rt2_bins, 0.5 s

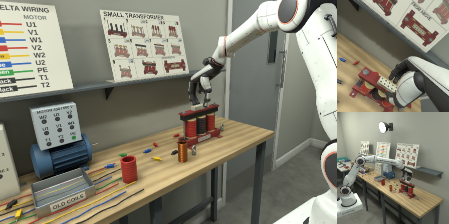R 756 -157 1049, -1 1 -100, 99 14 -1, 40, tips 21 35 176, 34 97 178, 9 96 178, -14 57 94, -30 55 84. Camera -58 477 1300, 84 -47 -27, -49 -87 -4

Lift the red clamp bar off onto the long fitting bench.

0 128 128 124 128 128 130 207 128 133 128 128 122 128 128 126 128 128 128 128 128 128 128
